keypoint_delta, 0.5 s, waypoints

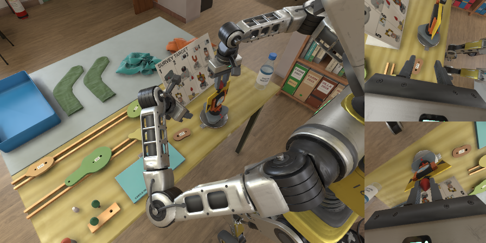R 151 560 587, 0 100 1, -89 0 -45, 23. L 8 589 475, 45 79 41, 68 0 -73, 48. Base. Camera 774, 0 81 59, 100 0 0

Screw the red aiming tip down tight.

R500500500497500491503500510 L500500500
